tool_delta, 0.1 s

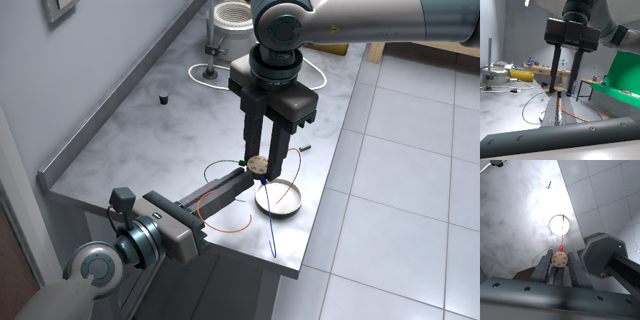R 68 556 543, 0 100 0, 67 0 -74, 39. L 35 563 514, 74 0 67, 63 -34 -70, 7. Camera 717, 4 71 70, 100 -6 0

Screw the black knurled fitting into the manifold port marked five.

R500500500500500500461 L500500500500500500493
